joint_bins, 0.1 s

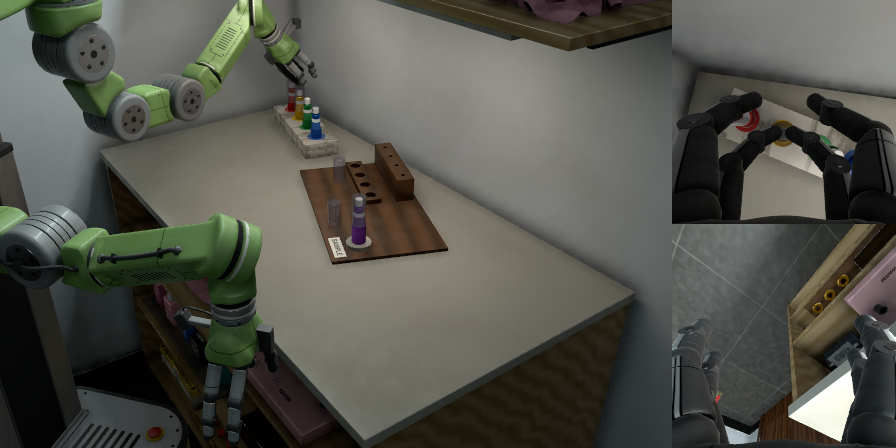R joints 4 10 71 27 127 139 33, 581 -233 841, 0 0 -100, 0 100 0, 126, tips 18 -74 147, 18 74 147, -18 74 147, -18 -74 147. L joints 72 25 48 51 155 107 -136, 322 816 957, 33 50 -80, 84 -54 0, 40, tips 18 28 146, 18 -28 147, -18 -9 147, -18 9 147. Torso joints 602. Base. Camera 920 -891 1556, -25 83 -51, 96 28 -1

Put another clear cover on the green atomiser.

128 128 128 128 128 128 128 255 128 128 128 128 128 128 128 128 128 128 128 128 128 128 127 128 128 127 128 82 128 128 128 128 128 128 128 128 128 128 128 128 128 128 128 128
